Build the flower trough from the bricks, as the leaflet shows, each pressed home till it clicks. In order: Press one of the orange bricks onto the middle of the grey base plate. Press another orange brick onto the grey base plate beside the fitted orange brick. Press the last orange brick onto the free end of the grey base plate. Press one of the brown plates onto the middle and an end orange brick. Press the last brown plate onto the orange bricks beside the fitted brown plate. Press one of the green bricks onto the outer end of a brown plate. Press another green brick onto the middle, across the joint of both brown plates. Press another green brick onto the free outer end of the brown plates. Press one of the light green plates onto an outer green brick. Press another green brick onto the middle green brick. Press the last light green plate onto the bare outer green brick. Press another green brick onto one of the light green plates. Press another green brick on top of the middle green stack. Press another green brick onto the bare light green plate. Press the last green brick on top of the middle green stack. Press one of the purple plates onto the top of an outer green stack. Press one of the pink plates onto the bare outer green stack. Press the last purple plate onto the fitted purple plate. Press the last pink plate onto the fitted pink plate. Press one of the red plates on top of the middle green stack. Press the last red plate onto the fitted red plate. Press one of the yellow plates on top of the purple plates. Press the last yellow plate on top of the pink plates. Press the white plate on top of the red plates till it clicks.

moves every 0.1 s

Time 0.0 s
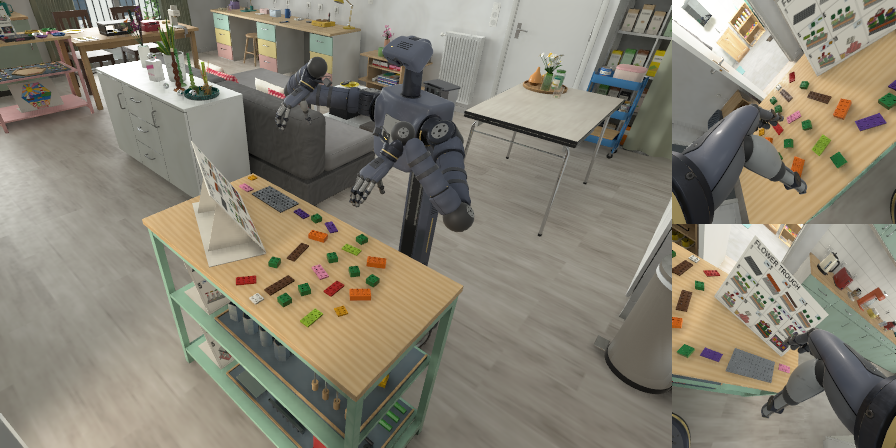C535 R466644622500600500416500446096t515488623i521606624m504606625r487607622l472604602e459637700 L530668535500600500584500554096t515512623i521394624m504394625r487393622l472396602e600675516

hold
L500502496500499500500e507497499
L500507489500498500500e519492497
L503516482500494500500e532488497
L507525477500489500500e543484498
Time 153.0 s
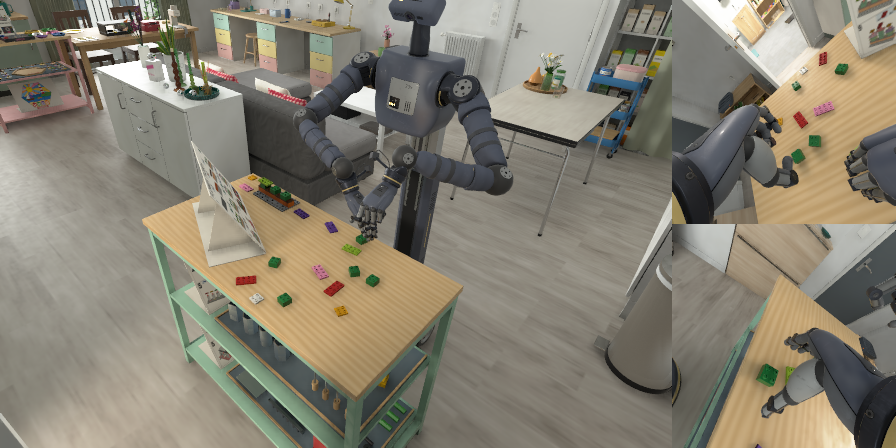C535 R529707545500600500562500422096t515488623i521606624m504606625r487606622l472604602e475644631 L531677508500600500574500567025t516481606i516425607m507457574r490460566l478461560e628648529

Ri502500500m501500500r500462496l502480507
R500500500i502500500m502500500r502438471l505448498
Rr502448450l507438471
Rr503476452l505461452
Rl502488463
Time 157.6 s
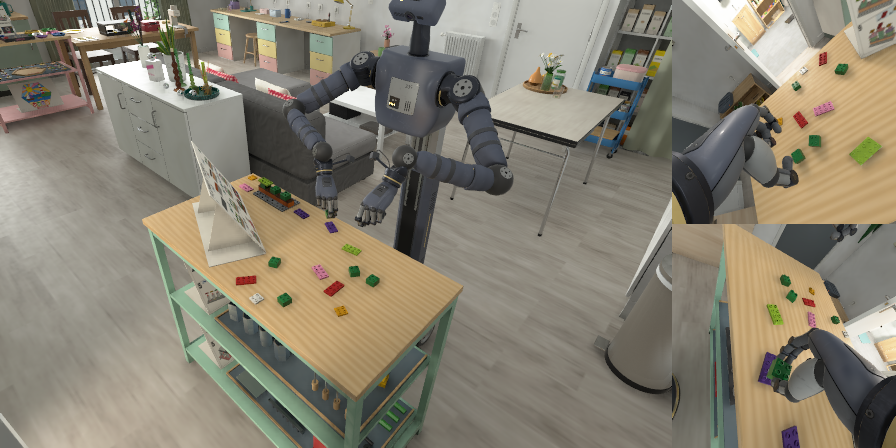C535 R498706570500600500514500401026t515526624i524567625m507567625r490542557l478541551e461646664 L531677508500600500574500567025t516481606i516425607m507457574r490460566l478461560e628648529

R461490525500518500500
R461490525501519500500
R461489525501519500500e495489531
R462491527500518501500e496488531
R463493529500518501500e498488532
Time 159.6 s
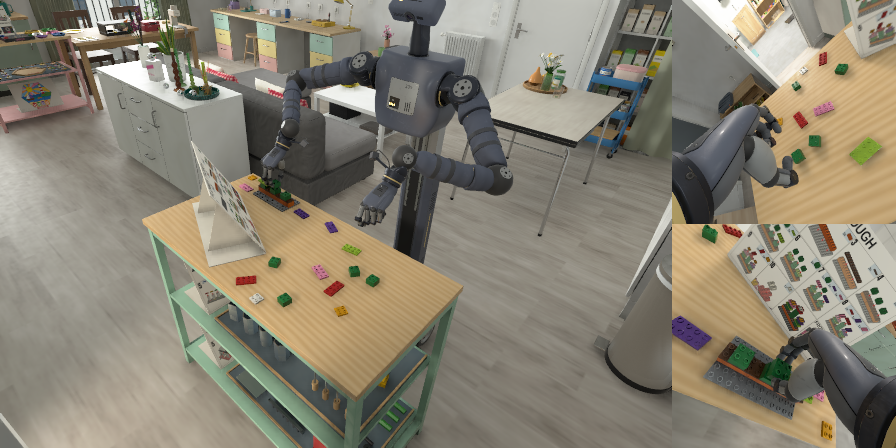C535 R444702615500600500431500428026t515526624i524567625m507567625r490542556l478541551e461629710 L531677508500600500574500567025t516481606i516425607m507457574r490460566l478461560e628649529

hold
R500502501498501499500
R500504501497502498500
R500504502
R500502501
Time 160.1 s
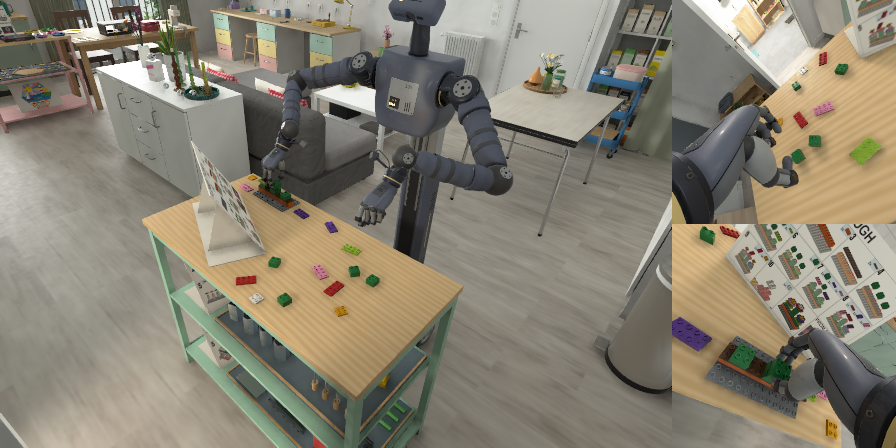C535 R444704615501600498430499429026t515526624i524567625m507567625r490542556l478541551e461629711 L531677508500600500574500567025t516481606i516425607m507457574r490460566l478461560e628649529

R500501500
R499501499
R500501499
hold
hold
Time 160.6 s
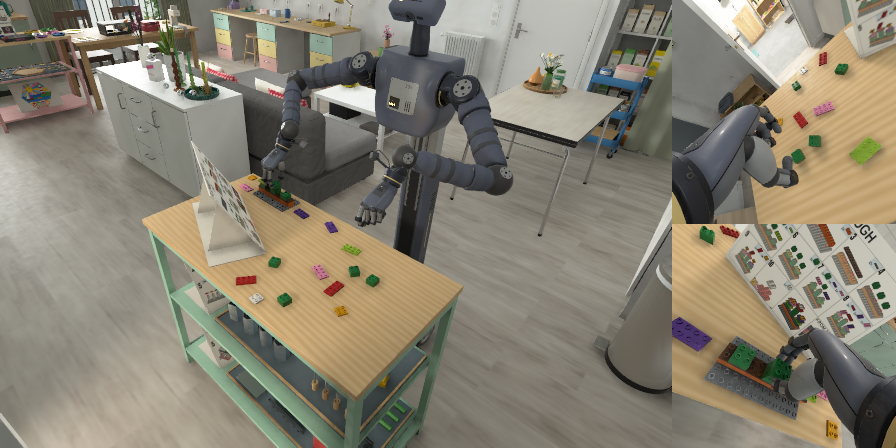C535 R444704615501600498430499429026t515526624i524567625m507567625r490542556l478541551e461629710 L531677508500600500574500567025t516481606i516425607m507457574r490460566l478461560e628649529

R500501500
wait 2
R501505501t503534487i497482494m499484494r500501500
R501508502t504539483i497479493m499482493
R502512502t505540482i497478492m499481492
R502516503
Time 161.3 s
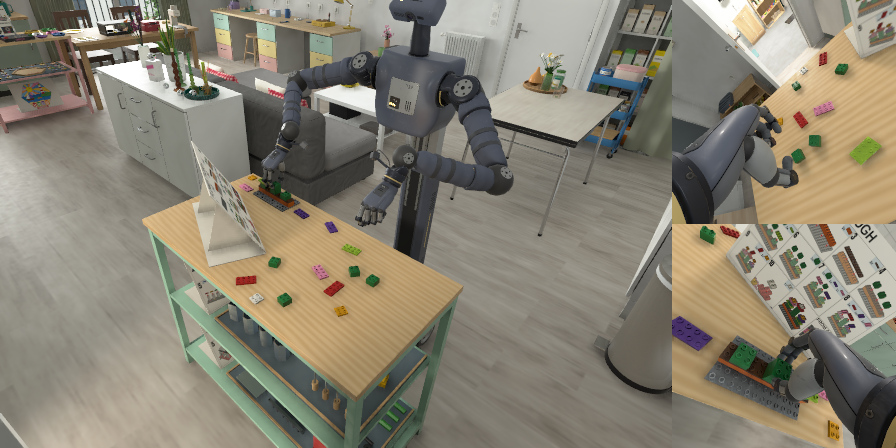C535 R444705615501600497430498429025t515527624i523567625m506567624r490543556l478541551e461630710 L532677508500600500574500567025t516481606i516425607m507457574r490460566l478461560e628648529

R502517504
R502520504
R502520504
R502520504
hold
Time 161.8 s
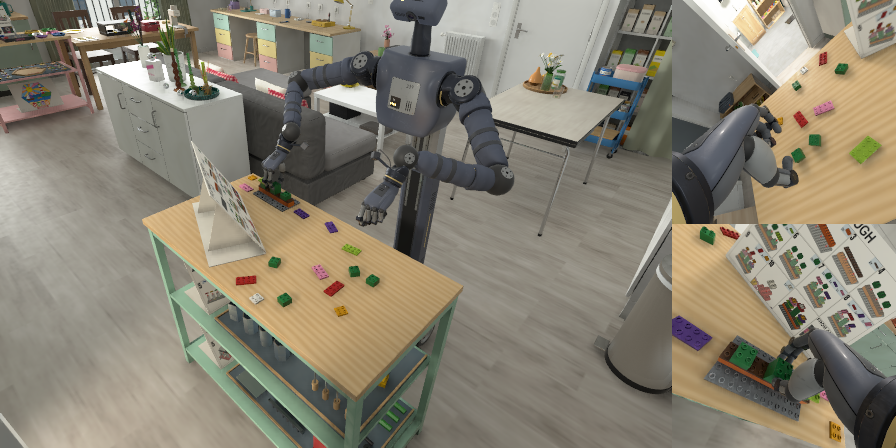C535 R444706615500600496430497429025t515527624i522567625m506567624r490543556l478541551e461630711 L532677508500600500574500567025t516481606i516425607m507457574r490460566l478461560e628648529

hold
R502514503
R501510503
R500505502
R500501501
R500501501
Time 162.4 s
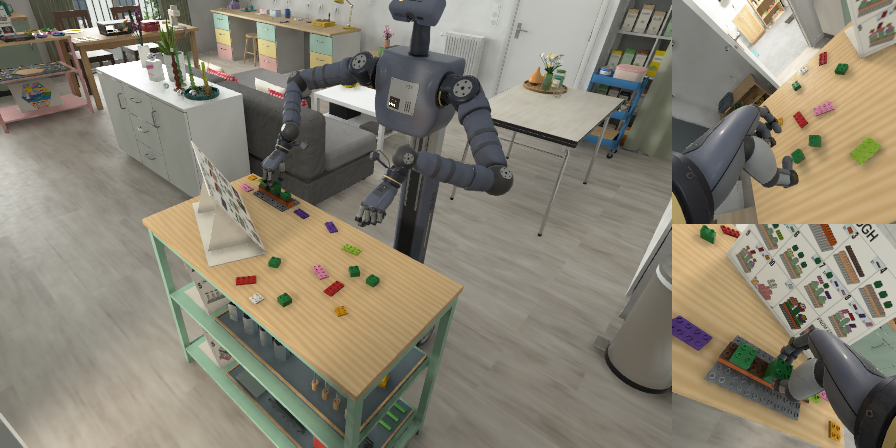C535 R444705615501600497430498429025t515527624i522566625m506567624r490543556l478541551e461630711 L532677508500600500574500567025t516481606i516425607m507457574r490460566l478461560e628649529

hold
hold
hold
R500501501t503531488i499484495m499485495 L498507505500499500500
R500500501t501511498i500494499m500495499 L496515510500498500500
R500498501t500499500i500501500m500501500 L492525516500495500500
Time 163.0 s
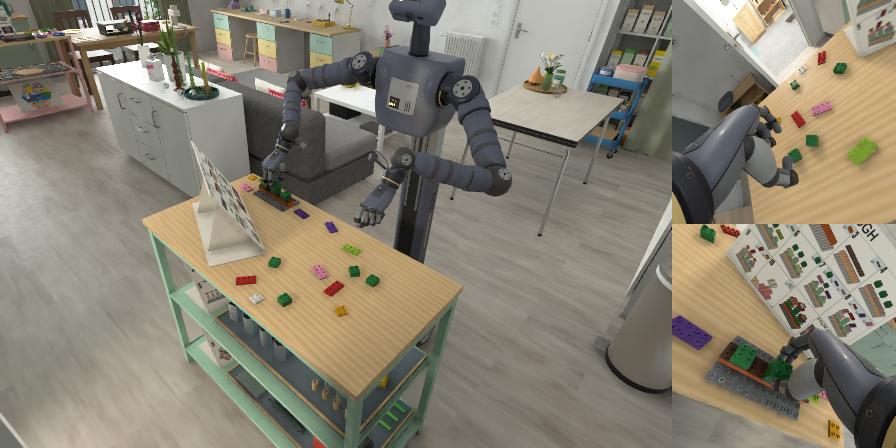C535 R444705615501600497430499429026t515526624i523567625m506567624r490543556l478541551e461630711 L531680510500600500574500568025t516481606i516425607m507457574r490460566l479461560e627650530

R500494500501500500500t500498500i499502500m500502500 L489533521500491500500
R500489498t500498500i499504500m500503500 L486539525500487500500
R500485495501501500500t500497500i500504500m500504500 L485543527500486500500
R500489494502501500500t500490499i501510500m500510500r500498503l500500503 L486544528500487500500
R500495493t500492500i501507500m500507501r500499503l500499503 L487543528500490500500
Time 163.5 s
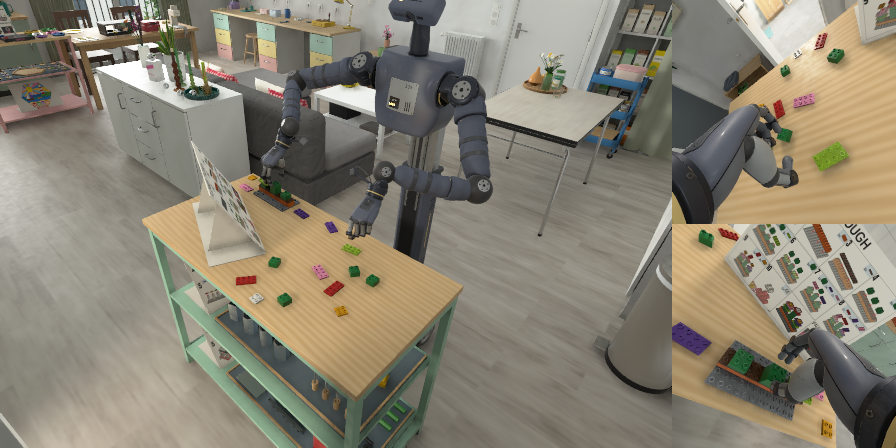C535 R444700614501600500429500430039t515520624i523573625m506574625r490542557l478541552e461629710 L523701523500600501557500582025t516481606i516425607m507457574r490460566l478461560e618664540

R500499495501499501500r500498506l501498506 L491540526499496500500
R500500498t500499500i501501500m500501500r500500504l500499503 L494535521499501500500e497511513
R501500500500500500500r500500504l500500503 L497526512
Rr500500502l500500502 L500517505
Rr500500502 L501509501
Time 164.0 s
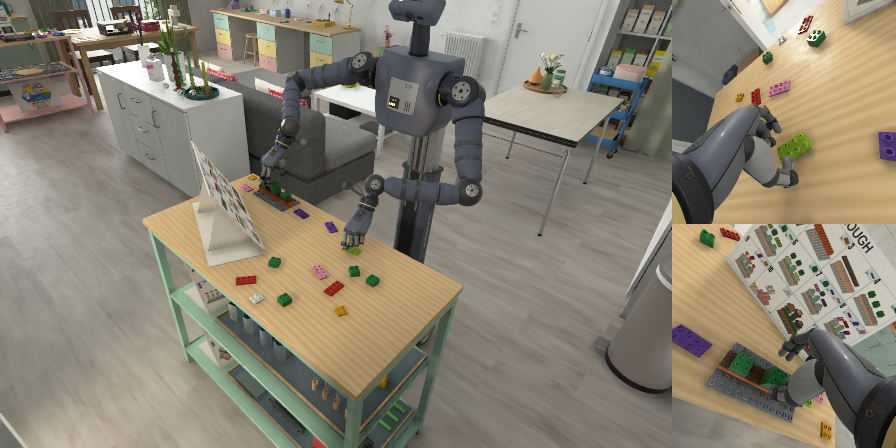C535 R444700613500600500429501429048t515515624i524578625m506578625r490541563l478540557e460630708 L520716531500600500555500583025t516481606i516425607m507457574r490460566l479461560e615670547

Rr500500502 L500503500
Rl501500501
Rr500499501
Rr500499501
R500500500l500499501
hold
L501499499
hold
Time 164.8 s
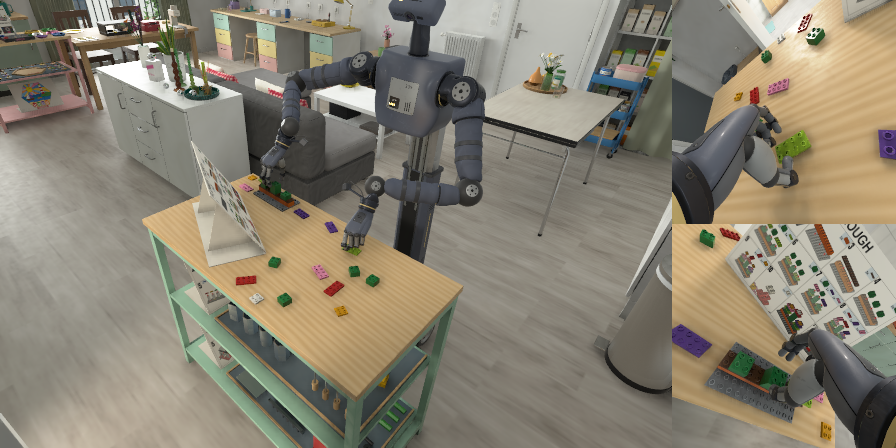C535 R444700613500600500429501429048t515515624i524578625m506578625r490540566l479539560e460630708 L520718531500600500555500583025t516481606i516425607m507457574r490460566l479461560e615670547

hold
hold
L500507500
L500514500500501500500
L500515501
L500510501
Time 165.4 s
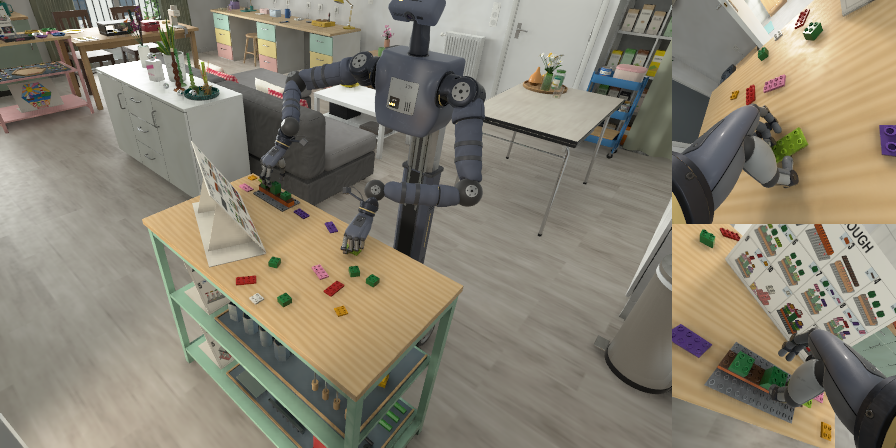C535 R444700613500600500429501429048t515515624i524578625m506578625r490540566l479539560e460630708 L520721531500600500556500583025t516481606i516425607m507457574r490460566l479461560e615671549

L500505501
L500502500
hold
hold
Lt500496500i500504500
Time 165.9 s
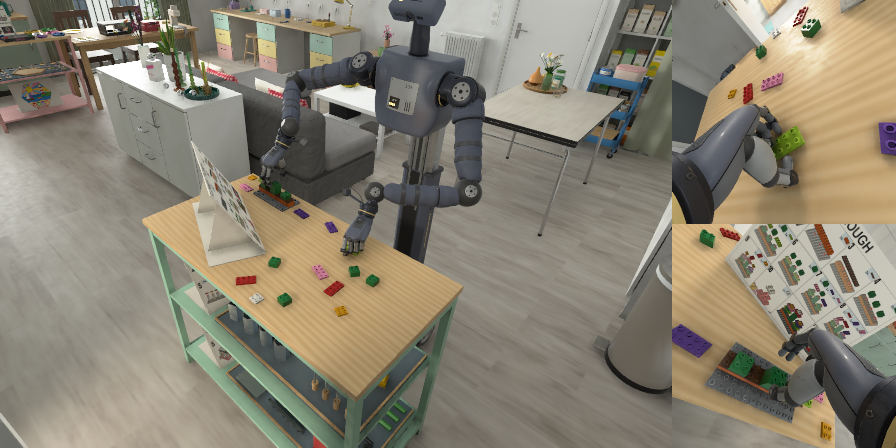C535 R444700613500600500429501429048t515515624i524578625m506578625r490540566l479539560e460630708 L520724532500600500556500583025t516481606i516425607m507457574r490460566l479461560e615672549

Lt501495500
Li501505500
Li500505501
Li501504501
Lt500498500i501505500
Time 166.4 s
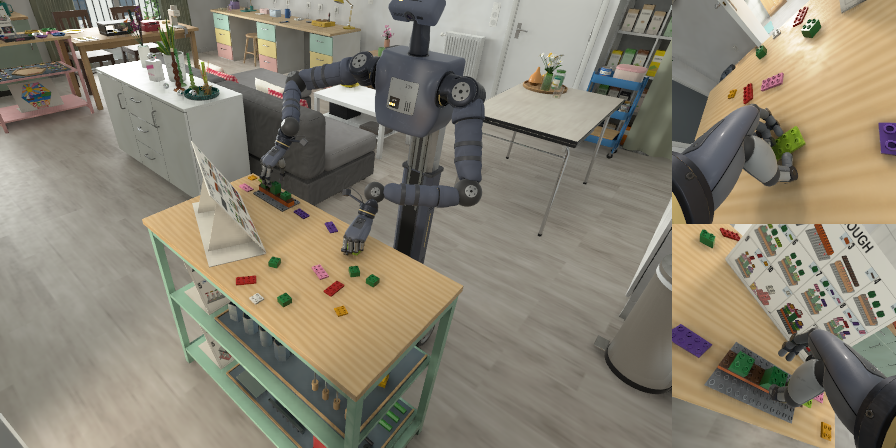C535 R444700613500600500429501429048t515515624i524578625m506578625r490540566l479539560e460630708 L520723532500600500556500583017t517476607i517432608m507457574r490460566l479461560e615672549

Lt499500499i500502499
L501500500501500500500t500496498i501505497m500500498r500500498l500499498
Lt500491497i501508496m500500497r500500497l501500497
L500500500t501490497i502509496m500500497l501499497
Lt501489497i502512496m500500497r500500497l501499497
